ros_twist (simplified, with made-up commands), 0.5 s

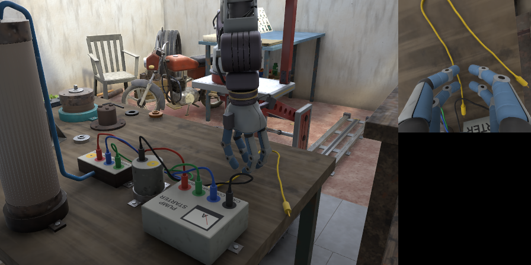R 796 367 40, -10 3 -99, 27 96 0, 16, tips 19 -16 146, 18 15 147, -18 16 147, -18 -16 147. Camera 1405 703 395, -73 -57 -38, -61 80 -1

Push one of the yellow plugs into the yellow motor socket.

twist: {linear: {x: 0.026, y: -0.022, z: -0.010}, angular: {x: 0.00, y: 0.00, z: 0.00}}
gripper: {position: 0.016}
thumb: {thumb_x: 0.000, thumb_y: 0.000, thumb_z: 0.000}
index: {index_x: 0.000, index_y: 0.000, index_z: 0.000}
middle: {middle_x: 0.000, middle_y: 0.000, middle_z: 0.000}
ring: {ring_x: 0.000, ring_y: 0.000, ring_z: 0.000}
